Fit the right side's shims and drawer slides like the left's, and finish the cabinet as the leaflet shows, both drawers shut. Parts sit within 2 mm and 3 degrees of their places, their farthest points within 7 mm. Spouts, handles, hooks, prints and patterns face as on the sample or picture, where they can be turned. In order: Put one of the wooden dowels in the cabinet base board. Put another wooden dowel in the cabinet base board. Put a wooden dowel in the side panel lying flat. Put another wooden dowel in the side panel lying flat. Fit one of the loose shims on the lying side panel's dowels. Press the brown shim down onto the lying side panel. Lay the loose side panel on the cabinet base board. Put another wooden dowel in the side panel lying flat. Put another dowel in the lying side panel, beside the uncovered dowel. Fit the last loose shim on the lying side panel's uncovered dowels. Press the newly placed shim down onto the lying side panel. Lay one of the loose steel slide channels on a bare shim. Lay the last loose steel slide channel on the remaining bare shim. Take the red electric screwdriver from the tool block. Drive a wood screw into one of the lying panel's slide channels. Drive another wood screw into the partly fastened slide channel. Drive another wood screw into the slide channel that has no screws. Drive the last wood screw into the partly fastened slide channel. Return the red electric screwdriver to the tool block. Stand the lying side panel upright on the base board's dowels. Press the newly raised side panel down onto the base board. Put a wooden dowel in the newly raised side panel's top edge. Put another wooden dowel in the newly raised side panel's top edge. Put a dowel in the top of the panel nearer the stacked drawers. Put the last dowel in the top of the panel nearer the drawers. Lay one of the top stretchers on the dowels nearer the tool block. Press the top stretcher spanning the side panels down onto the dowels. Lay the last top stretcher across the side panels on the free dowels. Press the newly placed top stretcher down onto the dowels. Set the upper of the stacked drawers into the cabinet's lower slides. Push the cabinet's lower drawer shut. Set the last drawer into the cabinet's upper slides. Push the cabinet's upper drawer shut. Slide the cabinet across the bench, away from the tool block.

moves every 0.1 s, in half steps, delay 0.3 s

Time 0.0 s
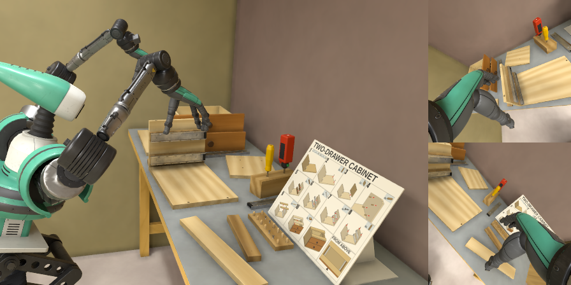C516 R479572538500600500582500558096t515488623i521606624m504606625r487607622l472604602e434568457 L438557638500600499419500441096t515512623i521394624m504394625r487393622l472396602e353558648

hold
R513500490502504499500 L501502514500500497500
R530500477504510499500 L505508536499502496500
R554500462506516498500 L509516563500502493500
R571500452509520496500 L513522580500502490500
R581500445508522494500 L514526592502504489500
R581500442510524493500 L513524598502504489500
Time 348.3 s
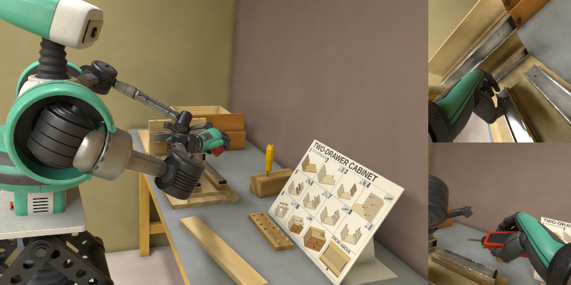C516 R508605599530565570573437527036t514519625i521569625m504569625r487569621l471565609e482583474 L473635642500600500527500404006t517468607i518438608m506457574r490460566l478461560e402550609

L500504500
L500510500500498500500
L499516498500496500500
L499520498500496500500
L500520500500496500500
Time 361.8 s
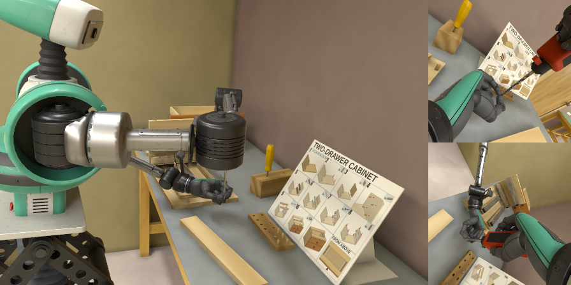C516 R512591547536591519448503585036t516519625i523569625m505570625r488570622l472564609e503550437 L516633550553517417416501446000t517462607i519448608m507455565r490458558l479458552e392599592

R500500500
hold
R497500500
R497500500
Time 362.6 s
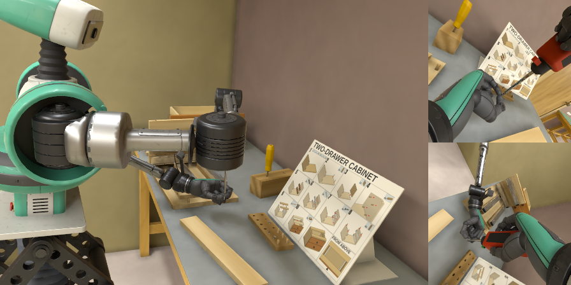C516 R512591547536591518448503585036t516519625i523569625m505570625r488570622l472564609e503550437 L516633550553517417416501446000t517462607i519448608m507455565r490458558l479458552e392599592

Ri497475491r501494499
hold
hold
R500498497502486499500
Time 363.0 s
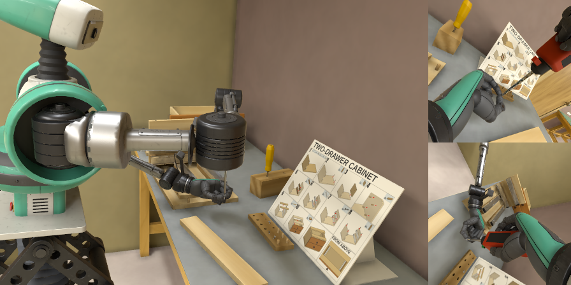C516 R512591547536591518448503585036t516519625i522569625m505570625r488570622l472564609e503550437 L516633550553517417416501446000t517462606i519447608m507455565r490458558l479458552e392599592

R501498494502474499500
R502500493500468500500e500512503 L499498498
R502500496500468500500
R502498499500480500500 Lt502496498i501504497r499499499
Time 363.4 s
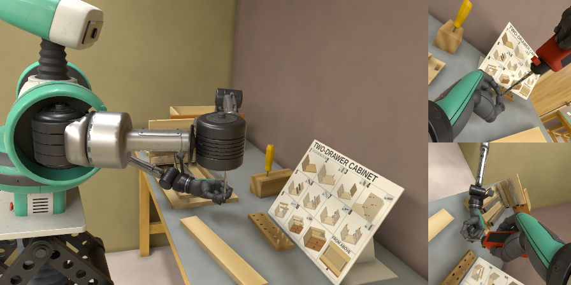C516 R512591547535591521443504582035t516519625i519569625m505570625r488569622l472564609e503552437 L516633550553516417416501446000t516462606i519447608m507455565r490458558l479458552e392599592

R500498500501492502500
Rt502545482r500494498
R499500498
R499500498502498499500
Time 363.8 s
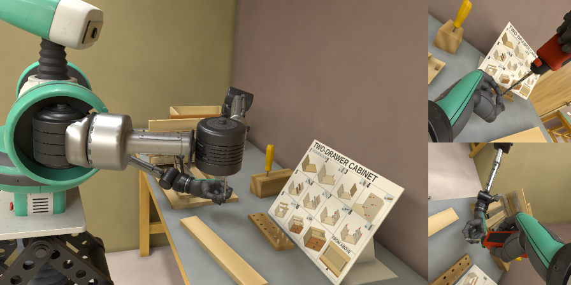C516 R512591547531591526429504571035t516519625i519569625m505570625r488569622l472564609e503553438 L516633550553517417416501446000t516462606i519447608m507455565r490458557l479458552e392599592

R500500497502488499500
R502500496500474500500
R505500496500468500500
R503500498500468500500
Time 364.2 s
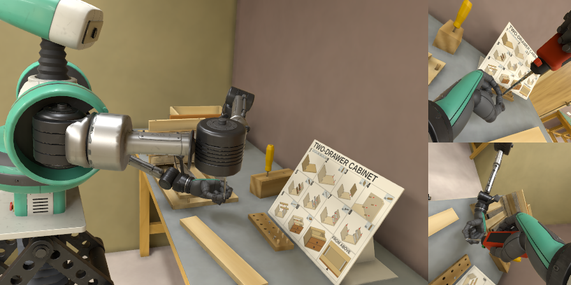C516 R512591547530591527428503569035t516519625i519569625m504569625r488569622l472564609e503554438 L515633550553517417416501446000t517462606i519447608m507455565r490458557l478458552e392599592

R502498499500480500500
Rt501545482i501475491 Lt502497499
R499498498
hold
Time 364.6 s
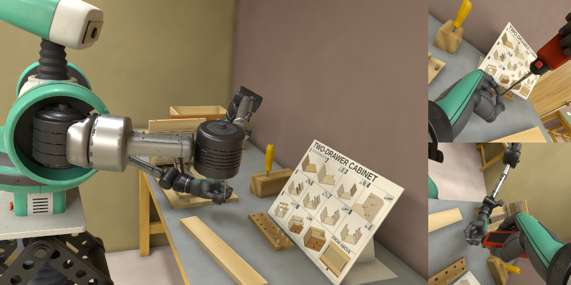C516 R513592546523592533414503552035t516519625i519569625m504569625r488569621l472564609e502556442 L516633550553516417416501446000t517461606i519447608m507455565r490458557l478458552e392599592

R500498497502498499500
R502498499502486499500
R503498498500474500500
R503500498500468500500
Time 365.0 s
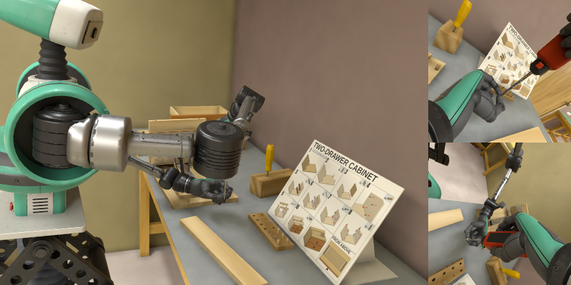C516 R513592546523591533414503551036t516519625i521569625m505570625r488569622l472564609e502556442 L515633550553517417416501446000t517462606i519447608m507455565r490458557l478458552e392599592

R503500498500468500500
R502500499500480500500e497494520
hold
R499498498
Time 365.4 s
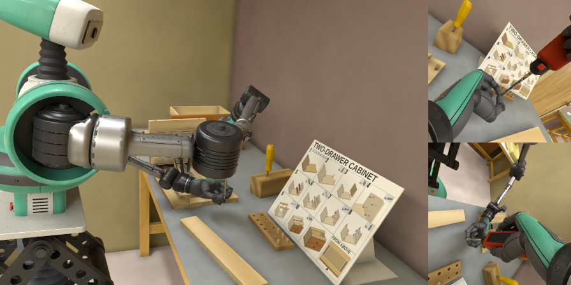C516 R513591546517591537406503535036t516519625i521569625m505570625r488569622l472564609e501557447 L516633550553517417416501446000t517462606i519447608m507455565r490458557l478458552e392599592

hold
hold
R500500500
hold
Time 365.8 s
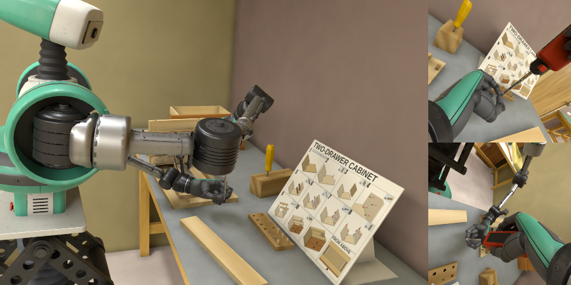C516 R513591546514591538404503529036t515519625i521569625m505570625r488569622l472564609e501556448 L515633550553517417416501446000t517462606i519447608m507455565r490458557l478458552e392599592

hold
R499502498
hold
R500500500
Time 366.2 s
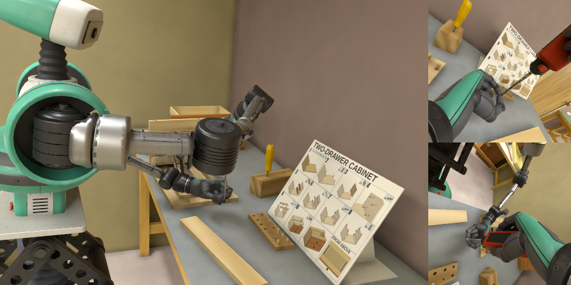C516 R513591546515591538404503529036t515519625i521569625m505570625r488569622l472564609e501556448 L515633550553517417416501446000t517462606i519447608m507455565r490458557l478458552e392599592

hold
hold
hold
R499498498
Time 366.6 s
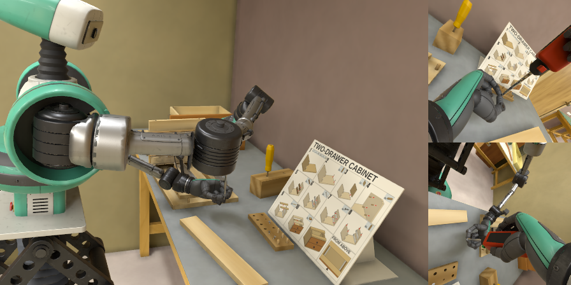C516 R513592546515591538404503529036t515519625i521569625m505570625r488569622l472564609e501557448 L515633550553517417416501446000t517462606i519447608m507455565r490458557l478458552e392599592

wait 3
R500498500 Lt501498500i501502499
Lt499500500i500501500
Lt500501500i500499500
Lt500502500i499498500
Lt501503500i500497500
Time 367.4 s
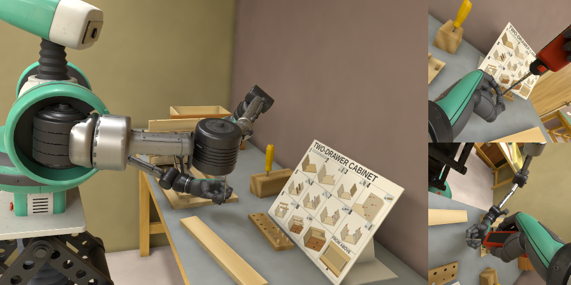C516 R513592545515591538404503529036t515519625i521569625m505570625r488569622l472564609e501557448 L516633550553516417416501446000t517462607i519447608m507455565r490458557l478458552e392599592

Lt500504500i499497500
Lt500508500i499490500m500501503r500502502l500501502
Lt500506500m500500506r500501504l501503503
Lm500500506l501502504
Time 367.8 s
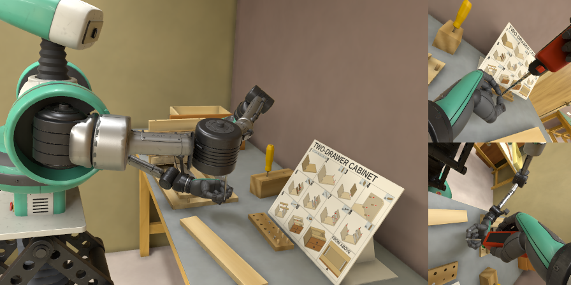C516 R513592546515591538404503529036t515519625i521569625m505570625r488569622l472564609e501557448 L516632550553516417416501446000t517465606i519444608m507455565r490458557l478458552e392599592

Lm500500506r500500502l500500502
Lr500500502l500500502
Lr500500502l500500502
Lr500500502
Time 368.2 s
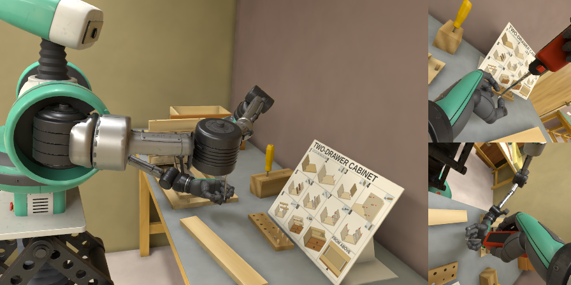C516 R513592546515591538404503529036t515519625i521569625m505570625r488569622l472564609e501557448 L516633550553517417416501446010t517471606i518436608m507456573r490459561l478460556e392599592

Lr500500502l500500502
Lr500500502
Lr500500502
Ll501500501
Lr500501501
hold
R497492500
R497486500
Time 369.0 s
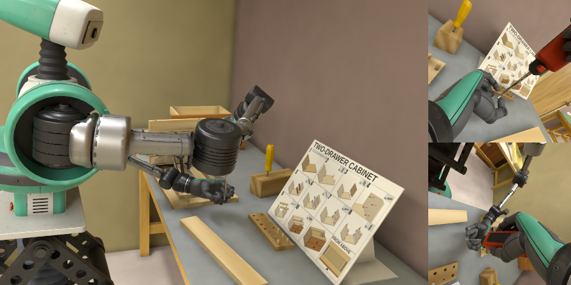C516 R513592546515591538404503529036t515519625i521569625m505570625r488569622l472564609e501557448 L515633550553517417416501446010t517471606i518435608m507456574r490460566l479461560e392599592

R499476498t500545483r501495499
R500468500 L497498502
R500462500 L493498510
R500458500 L486500521
R499456498 L480500530
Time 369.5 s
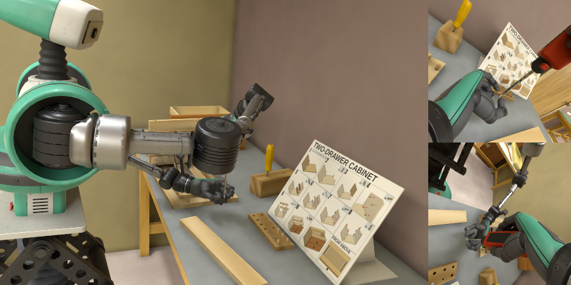C516 R513588546515591538404503529036t515519625i521569625m505570625r488570622l472564609e501555448 L515633550553517417416501446010t517471606i518435608m507456574r490460566l479461560e391599592

R499458498 L475500536
R499466498 L476500535
R500476500 L480500530
R500486500 L487500522
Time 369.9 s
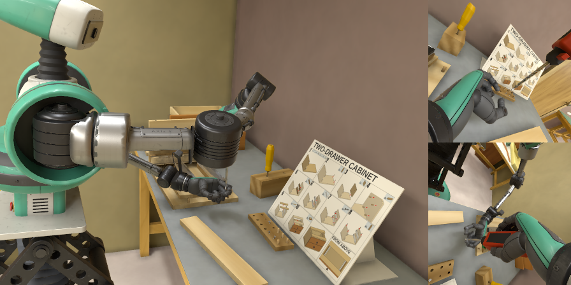C516 R513580546515591538404503529036t515519625i521569625m505570625r489570622l472564609e501552449 L512633556553517417416501446010t517471606i518435608m507456574r490460566l479461560e389595595

hold
hold
Rt502545483m500488496
L499498498
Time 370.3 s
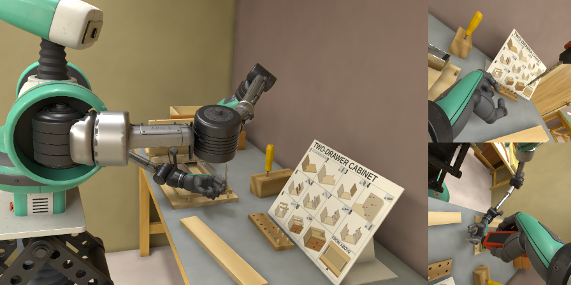C516 R513577546515591538404503529036t515519625i521569625m505570625r489570622l472564609e501550450 L509633561553517417416501446010t517471606i518435608m507456574r490460566l479461560e387593597

L499486498
L499464498
L500438500
L500416500
L500402500
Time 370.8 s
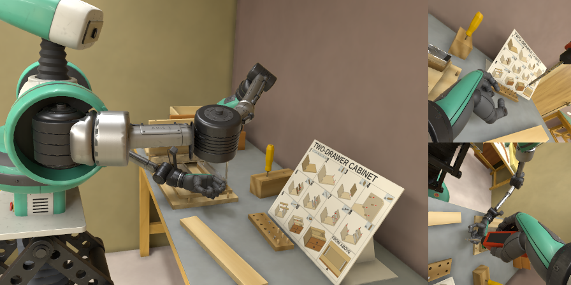C516 R513577546515591538404503529036t515519625i521569625m505570625r489570622l472564609e501550450 L509630560553517417416501446010t517471606i518435608m507456574r490460566l479461560e386591598

L499394498
L499394498
L499392498
L500394500
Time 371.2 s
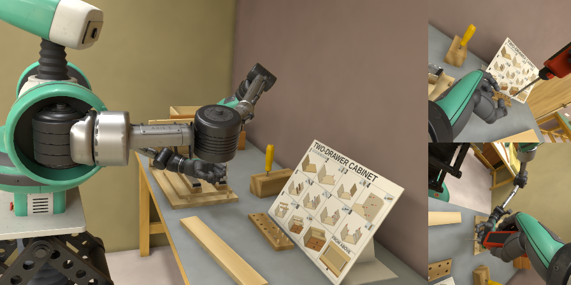C516 R513577546515591538404503529036t515519625i521569625m505570625r489570622l472564609e501550450 L509613561553517417416501446010t517471606i518435608m507456574r490460566l479461560e383582603

L500394500
L500402500
L499414498
L499426498
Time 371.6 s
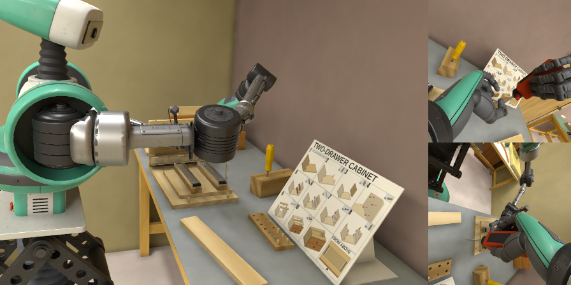C516 R513577546515591538404503529036t515519625i521569625m505570625r489570622l472564609e501550450 L509591560553517417416501446010t517471606i518435608m507456574r490460566l479461560e382570607

L499434498
Rt503545483 L500438500
L500454500
L500478500
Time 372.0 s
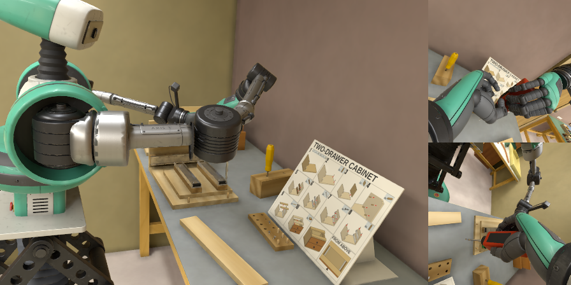C516 R513577546515591538404503529036t515519625i521569625m505570625r489570622l472564609e501550450 L509574560553516417416501446010t517471606i518435608m507456574r490460566l479461560e382558609

hold
hold
hold
B500502501
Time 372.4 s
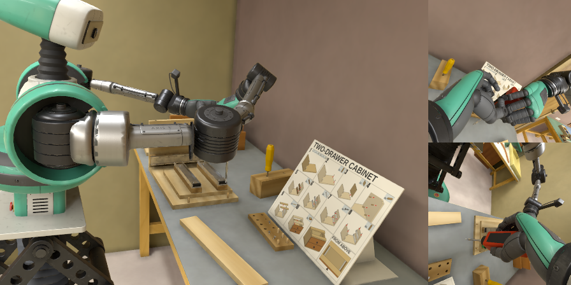C516 R513577546515591538404503529036t515519625i521569625m505570625r489570622l472564609e501550450 L509567560553516417416501446010t517471606i518435608m507456574r490460566l479461560e382553609

B501509503
B501519507
B502529510
B502538513
